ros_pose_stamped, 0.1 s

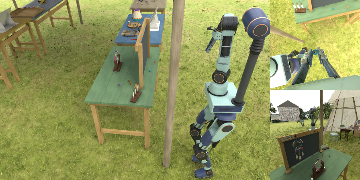R 48 -380 477, 33 -2 -94, -4 -100 1, 21. Base. Camera 532 1301 1360, 8 -78 -62, -100 -6 -5
pose: {position: {x: 0.0480, y: -0.3797, z: 0.4771}, orientation: {x: 0.985, y: -0.017, z: 0.170, w: 0.008}}
gripper: {position: 0.0208}
base: {forward: 0.0000, left: 0.0000, turn_left: 0.000}

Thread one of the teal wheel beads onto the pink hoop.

pose: {position: {x: 0.0479, y: -0.3795, z: 0.4772}, orientation: {x: 0.985, y: -0.017, z: 0.170, w: 0.008}}
gripper: {position: 0.0150}
base: {forward: 0.0007, left: -0.0258, turn_left: 0.066}
